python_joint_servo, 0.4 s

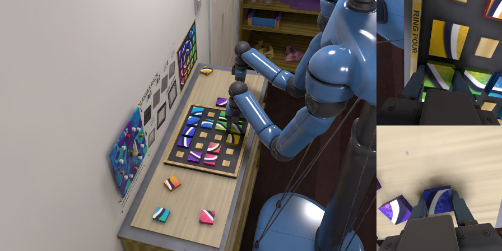R joints 28 9 97 0 -105 -31, 439 -407 23, 0 0 -100, 5 -100 0, 51. L joints -45 15 90 0 -105 136, 394 -102 34, 0 0 -100, 100 1 0, 56. Torso joints 737. Base. Camera 162 1114 1299, 25 -66 -71, -95 -30 -6
right.servo_j([0.491, 0.150, 1.690, 0.002, -1.839, -0.540])
right.gripper.move(0.051)
left.servo_j([-0.792, 0.262, 1.573, -0.001, -1.836, 2.370])
left.gripper.move(0.056)
torso.move(0.737)
base.move(0.000, 0.000, 0.000)

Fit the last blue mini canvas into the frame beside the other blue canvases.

right.servo_j([0.486, 0.161, 1.748, 0.001, -1.909, -0.534])
right.gripper.move(0.045)
left.servo_j([-0.788, 0.268, 1.629, -0.001, -1.897, 2.357])
left.gripper.move(0.067)
